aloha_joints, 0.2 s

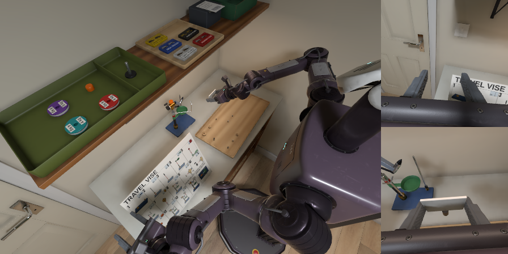R joints 73 81 -89 123 -31 -45 -65, 551 -318 225, 79 -11 -61, -13 -99 0, 69. L joints 37 -12 45 130 60 -108 76, 482 438 377, 94 -1 -35, -1 -100 -1, 60. Torso joints 835. Base. Camera 254 392 988, 32 -49 -81, -87 -49 -5
[0.641, -0.211, 0.784, 2.276, 1.050, -1.877, 1.331, 0.55, 1.278, 1.409, -1.561, 2.155, -0.540, -0.785, -1.136, 0.63, 0.835, 0.000, 0.000, 0.000]

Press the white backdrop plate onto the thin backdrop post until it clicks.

[0.642, -0.210, 0.783, 2.274, 1.050, -1.876, 1.332, 0.55, 1.419, 1.306, -1.535, 2.087, -0.776, -0.750, -0.976, 0.54, 0.835, 0.000, 0.000, 0.000]
